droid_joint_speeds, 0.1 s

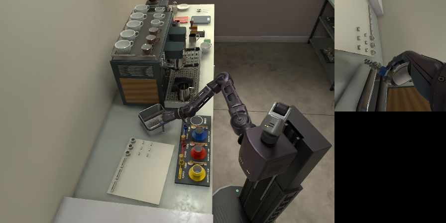R joints 69 106 -97 121 -5 -35 61, 401 -494 102, 37 -56 -74, 93 20 31, 17, tips 13 25 104, 20 54 105, 6 54 105, -9 36 47, -18 35 43. Torso joints 693. Base. Camera 550 422 1208, -13 -66 -74, -96 28 -8

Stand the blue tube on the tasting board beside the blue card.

[0.19, 0.38, -0.54, 0.24, -1.25, 0.13, 0.26, 0.98, 0.000, 0.000, 0.000, 0.000, 0.000, 0.000, 0.000, 0.000, 0.000, 0.000, 0.000, 0.000, 0.000, 0.000, 0.000, -0.002, 0.000, 0.000, 0.00]
